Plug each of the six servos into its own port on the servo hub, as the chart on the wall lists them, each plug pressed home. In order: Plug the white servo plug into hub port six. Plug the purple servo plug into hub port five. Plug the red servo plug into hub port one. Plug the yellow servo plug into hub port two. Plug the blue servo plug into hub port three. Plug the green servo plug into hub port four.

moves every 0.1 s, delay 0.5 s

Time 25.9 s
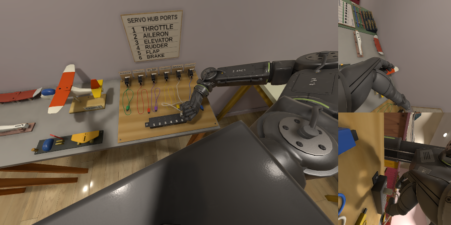C561 R513612308418555482511484402018t513518590i514561591m505536562r492534555l482533549e602556308 L408534299533525591588457481081t513510603i518411604m503411605r489410602l476412586e381526189 E474560

R478487509488515483500e487492515
R477489509488515483500e484491518
R476491509488515483500
R476494509488515482500
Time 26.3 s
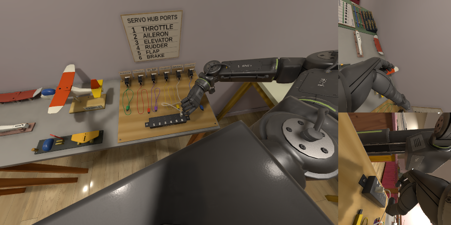C561 R512606311428568487491472405018t513518590i514561591m505537562r492534555l482533550e603554307 L408534299533525591588457481081t513510603i518411604m503411605r489410602l476412586e381526189 E474560

R476496509488515482500
R476498509489515483500
R475500509489515483500
R476503509489515483500
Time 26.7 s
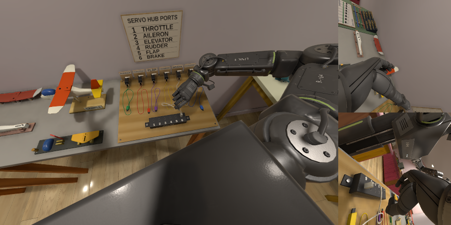C561 R506603314440579488469463412018t513518590i514561591m505537562r492534555l482533550e600552311 L408534299532525591588457481081t513510603i518411604m503411605r489410602l476412586e381526189 E474560

R476506509489515483500t501503500i500498500
R478510508488515483500
R479513508488515483500t501509497i501491497m500500498r500500498l500500499
R482516508488515483500t500501500i500499500m499500500r499500500l500500501
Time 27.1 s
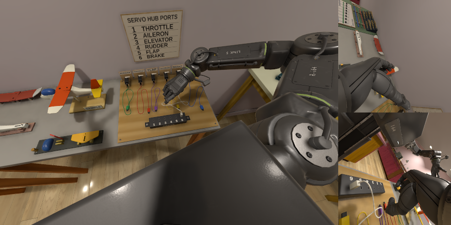C561 R498601317455588485447461425018t513518590i514561591m505537562r492534555l482533550e593549317 L408534299532525591588457481081t513510603i518411604m503411605r489410602l476412586e381526189 E474560

R484519507489515483500t500506498i501493498m500500499r500500499l500500499
R487521506489515482500t500497502i500502502m500500501r500500501l500500501
R490523504489515482500t500501500i500497500l501500500
R492524503489515482500t500496501i499503501l500500501
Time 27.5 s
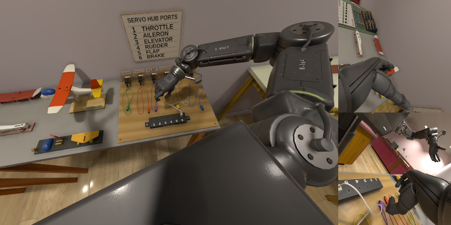C561 R491603320470593480429464440016t514520590i514560591m505537562r492534555l482533550e585546323 L408534299532525591588457481081t513510603i518411604m503411605r489410602l476412586e381526189 E474560

R495525502489515483500
R497523502489515483500
R499520501489514483500e481503506
R499514501491512486500e487504504
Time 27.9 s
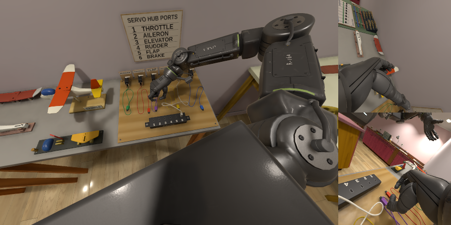C561 R486609322485594470414473458008t514525589i515554590m505537561r492534555l482533549e575544327 L408534299532525591588457481081t513510603i518411604m503411605r489410602l476412586e381526189 E474560

R500510500493510489500e490504503
R500505500496506493500e496501501
hold
hold
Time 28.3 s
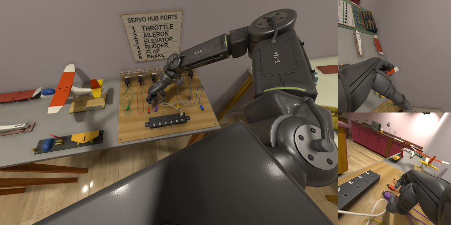C561 R484617323498591459404487476013t514522590i514557591m505537562r492534555l482533550e568544330 L408534299532525591588457481081t513510603i518411604m503411605r489410602l476412586e381526189 E474560

hold
hold
R499502497
R498504495
